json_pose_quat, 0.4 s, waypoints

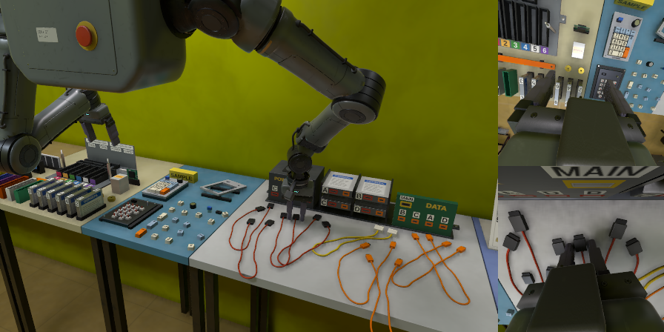R 437 -298 15, 14 3 -99, 18 -98 0, 30. L 305 350 223, 26 0 -97, 0 -100 0, 94. Base. Camera -579 -568 593, 85 37 -36, 40 -92 1
{"right": {"position": [0.437, -0.298, 0.015], "rotation": [0.007, -0.993, -0.092, -0.070], "gripper": 0.030}, "left": {"position": [0.305, 0.350, 0.223], "rotation": [0.001, 0.991, -0.002, 0.130], "gripper": 0.094}, "base": [0.000, 0.000, 0.000]}

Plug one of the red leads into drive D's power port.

{"right": {"position": [0.437, -0.297, 0.016], "gripper": 0.000}, "left": {"rotation": [0.002, 0.992, -0.003, 0.130]}}
